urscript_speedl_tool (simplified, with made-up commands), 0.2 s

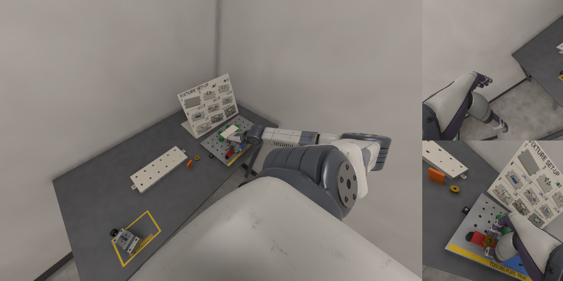R 122 654 487, 1 100 0, -65 1 76, 23, tips 15 23 124, 24 61 126, 6 60 125, -9 40 60, -21 39 54. L -561 237 -238, 0 100 0, 71 0 -71, 96, tips 15 12 123, 21 -106 124, 4 -106 125, -13 -107 122, -28 -104 102. Base. Head -45 50. Camera 721, 0 77 64, 100 0 0

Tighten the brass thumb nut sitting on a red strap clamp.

right: speedl(in_tool([0.000, 0.000, 0.000, -0.01, 0.01, 0.79]), a=5)
right: rq_move(235)
right: set_thumb([0.000, 0.006, 0.000])
right: set_index([-0.004, -0.009, -0.004])
right: set_middle([0.000, 0.000, 0.000])
right: set_ring([0.000, -0.001, -0.005])
right: set_little([-0.002, 0.004, -0.006])
left: speedl(in_tool([0.000, 0.000, 0.000, 0.00, 0.00, 0.00]), a=5)
left: rq_move(0)
left: set_thumb([0.000, 0.000, 0.000])
left: set_index([0.000, 0.000, 0.000])
left: set_middle([0.000, 0.000, 0.000])
left: set_ring([0.000, 0.000, 0.000])
left: set_little([0.000, 0.000, 0.000])
set_base([0.000, 0.000, 0.00])
set_head([0.00, 0.00])
